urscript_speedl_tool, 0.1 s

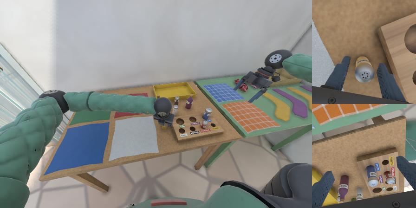R 521 381 500, -29 96 -4, 15 0 -99, 110. L 54 545 407, 11 97 24, 92 -1 -40, 48. Base. Head -12 42. Camera 593, 0 68 74, 100 0 0

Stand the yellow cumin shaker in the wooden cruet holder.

speedl(in_tool([0.000, 0.000, 0.000, 0.00, 0.00, 0.00]), a=5) # right
rq_move(0) # right
speedl(in_tool([-0.007, -0.003, 0.003, 0.00, 0.00, 0.00]), a=5) # left
rq_move(143) # left
set_base([0.000, 0.000, 0.00])
set_head([0.00, 0.00])
